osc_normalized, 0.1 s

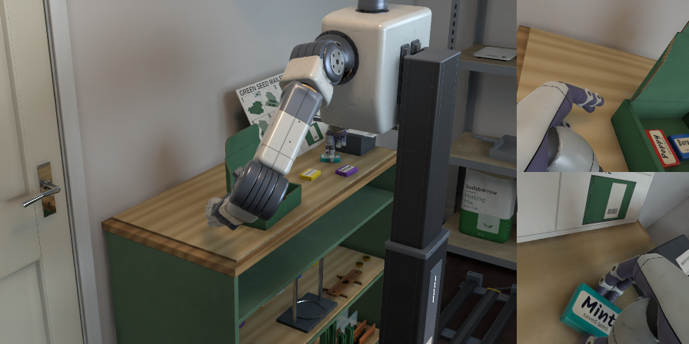R 421 -513 26, 0 -1 -100, 54 -84 1, 43, tips 15 17 124, 23 75 125, 6 74 125, -10 40 58, -21 40 52. L 353 157 87, 3 -85 -53, -100 -7 5, 96, tips 15 12 123, 23 -106 124, 6 -107 125, -10 -40 66, -22 -39 60. Base. Camera -677 1542 903, 53 -76 -38, -82 -57 0

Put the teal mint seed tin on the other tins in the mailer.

[-0.002, 0.003, 0.130, 0.000, 0.000, 0.000, 0.42, 0.000, 0.000, 0.000, 0.000, 0.000, 0.000, 0.000, 0.000, 0.000, 0.000, 0.000, 0.000, 0.000, 0.000, 0.000, 0.000, 0.000, 0.000, 0.000, 0.000, 0.000, -1.00, 0.000, 0.000, 0.000, 0.000, 0.000, 0.000, 0.000, 0.000, 0.000, 0.000, 0.000, 0.000, 0.000, 0.000, 0.000, 0.000, 0.000, 0.000]
